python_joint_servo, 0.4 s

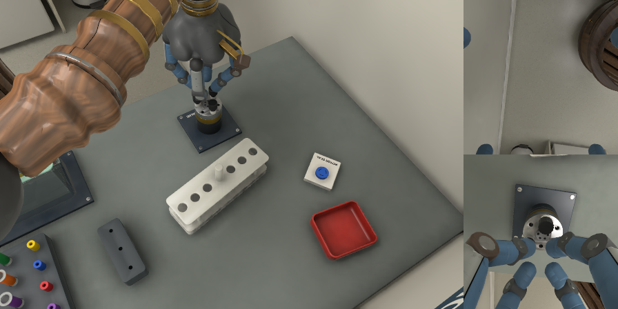R joints 39 93 -89 113 93 -90 -104, 617 -110 132, 0 -1 -100, -100 5 0, 23, tips 0 -22 179, 22 0 179, 0 21 178, -21 0 179. L joints -102 -66 103 136 82 -115 144, 468 357 110, 0 -1 -100, 0 -100 1, 195, tips 0 110 179, 110 0 179, 0 -110 179, -110 0 179. Torso joints 264. Base. Camera 688 -596 688, -1 50 -86, 100 6 2
right.servo_j([0.688, 1.621, -1.551, 1.964, 1.616, -1.575, -1.816])
right.gripper.move(0.023)
right.move_thumb(0.000, -0.022, 0.179)
right.move_index(0.022, 0.000, 0.179)
right.move_middle(0.000, 0.021, 0.178)
right.move_ring(-0.021, 0.000, 0.179)
left.servo_j([-1.789, -1.158, 1.800, 2.375, 1.427, -2.014, 2.512])
left.gripper.move(0.195)
left.move_thumb(0.000, 0.110, 0.179)
left.move_index(0.110, 0.000, 0.179)
left.move_middle(0.000, -0.110, 0.179)
left.move_ring(-0.110, 0.000, 0.179)
torso.move(0.264)
base.move(0.000, 0.000, 0.000)

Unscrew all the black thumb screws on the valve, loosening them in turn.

right.servo_j([0.729, 1.639, -1.559, 2.025, 1.632, -1.558, -1.055])
right.move_thumb(0.000, -0.021, 0.179)
right.move_index(0.021, 0.000, 0.178)
right.move_ring(-0.022, 0.000, 0.179)
left.servo_j([-1.789, -1.159, 1.801, 2.375, 1.428, -2.014, 2.512])
